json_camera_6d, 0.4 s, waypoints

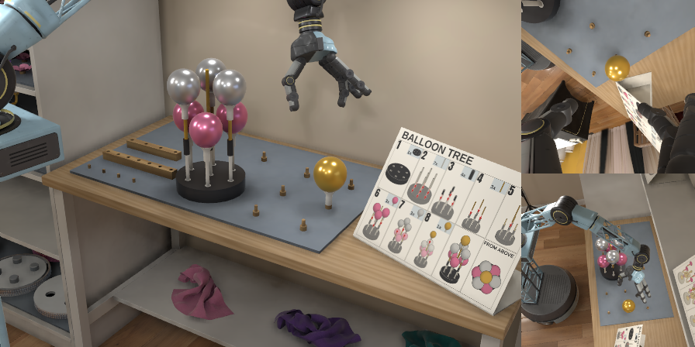R 148 -188 1799, 11 99 1, 96 -11 25, 105, tips 0 -65 176, 30 124 157, 0 63 178, -30 123 158. Camera 910, 0 -90 -43
{"arm": {"position": [0.148, -0.188, 1.799], "rotation": [-0.247, 0.014, 0.969, 0.963, -0.107, 0.247], "gripper": 0.105, "thumb": [0.000, -0.065, 0.176], "index": [0.030, 0.124, 0.157], "middle": [0.000, 0.063, 0.178], "ring": [-0.030, 0.123, 0.158]}}

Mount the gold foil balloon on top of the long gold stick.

{"arm": {"position": [0.187, -0.048, 1.840], "rotation": [-0.274, 0.011, 0.962, 0.953, -0.129, 0.273], "gripper": 0.106, "thumb": [0.000, -0.066, 0.176], "index": [0.030, 0.124, 0.157], "middle": [0.000, 0.063, 0.178], "ring": [-0.030, 0.125, 0.157]}}
